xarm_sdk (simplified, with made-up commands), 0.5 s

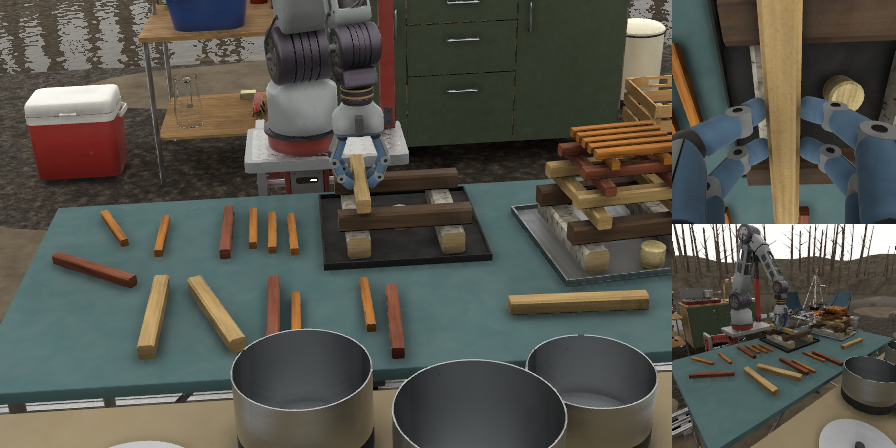R 640 100 111, 0 0 -100, 1 100 0, 21, tips 18 -19 146, 18 18 146, -18 18 146, -18 -19 146. Base. Camera 2272 8 820, -90 2 -44, 5 100 -4
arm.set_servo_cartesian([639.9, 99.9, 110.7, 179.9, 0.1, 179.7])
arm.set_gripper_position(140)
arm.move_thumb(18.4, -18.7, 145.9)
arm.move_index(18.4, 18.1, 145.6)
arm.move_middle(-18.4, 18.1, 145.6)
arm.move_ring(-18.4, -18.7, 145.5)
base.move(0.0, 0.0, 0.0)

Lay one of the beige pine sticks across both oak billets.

arm.set_servo_cartesian([639.7, 99.9, 102.0, 179.9, 0.2, 179.7])
arm.set_gripper_position(193)
arm.move_thumb(18.4, -23.5, 146.2)
arm.move_index(18.4, 22.9, 145.9)
arm.move_middle(-18.4, 23.0, 145.9)
arm.move_ring(-18.4, -23.5, 145.9)
base.move(0.0, 0.2, 0.0)
